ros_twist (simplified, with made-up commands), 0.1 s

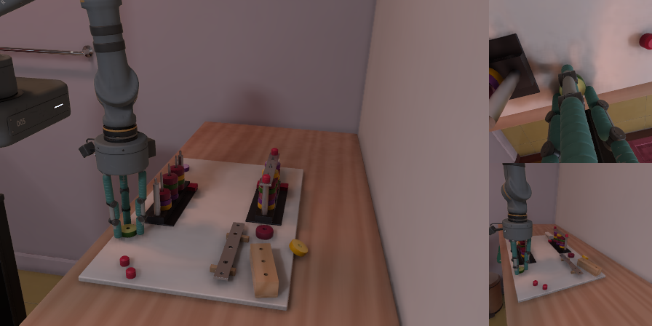R 359 -11 28, 0 0 -100, 49 -87 0, 36. Base. Camera 722 -754 504, -15 91 -38, 98 17 3

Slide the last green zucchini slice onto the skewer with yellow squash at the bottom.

twist: {linear: {x: 0.000, y: 0.003, z: 0.087}, angular: {x: 0.00, y: 0.00, z: 0.00}}
gripper: {position: 0.031}
cmd_vel: {linear: {x: 0.000, y: 0.000}, angular: {z: 0.00}}
